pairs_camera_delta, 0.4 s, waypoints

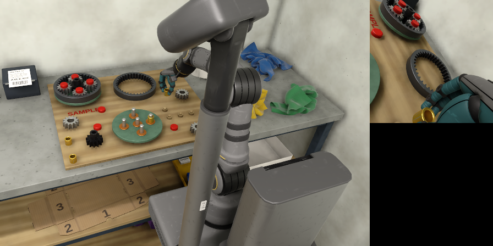R -64 -118 1251, -9 77 63, -66 -52 54, 15, tips 13 27 104, 20 54 106, 5 54 105. Base. Camera 814, 10 -77 -63

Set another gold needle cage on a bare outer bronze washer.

position x=-89 y=+28 z=-49 rotation rx=-0.3 ry=-0.1 rz=+0.2 grip=-15 thumb thumb_x=+1 thumb_y=+14 thumb_z=-5 index index_x=-1 index_y=-8 index_z=-3 middle middle_x=+0 middle_y=-6 middle_z=-2 | base forward=+0 left=+0 turn_left=+0.0
